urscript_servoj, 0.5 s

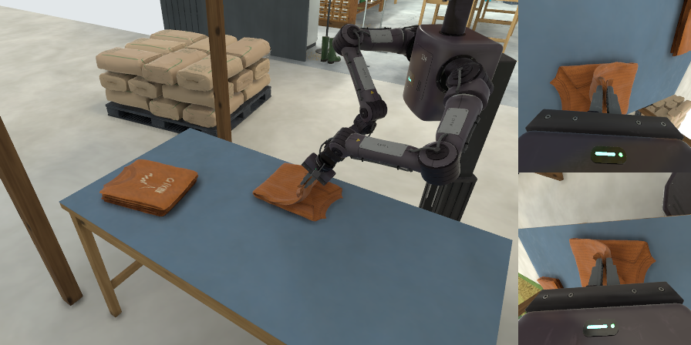R joints 99 -13 -130 106 -74 -16 154, 379 -37 157, 40 -29 -87, -72 49 -50, 6. L joints 49 54 -70 104 -47 -27 -6, 520 154 157, 41 -28 -87, 71 -49 50, 7. Torso joints 865. Base. Camera 676 1245 962, 1 -82 -57, -100 -1 -1
servoj([1.7319, -0.2263, -2.2633, 1.8537, -1.2931, -0.2797, 2.6883]) # right
rq_move(240) # right
servoj([0.8521, 0.9414, -1.2235, 1.8169, -0.8248, -0.4697, -0.1071]) # left
rq_move(239) # left
set_torso([0.865])
set_base([0.000, 0.000, 0.0000])

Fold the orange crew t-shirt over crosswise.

servoj([1.5264, -0.2756, -2.3012, 1.7092, -1.3275, -0.3964, 2.6800]) # right
rq_move(242) # right
servoj([0.7552, 0.9706, -1.2925, 1.7803, -0.6326, -0.4598, -0.2317]) # left
rq_move(243) # left
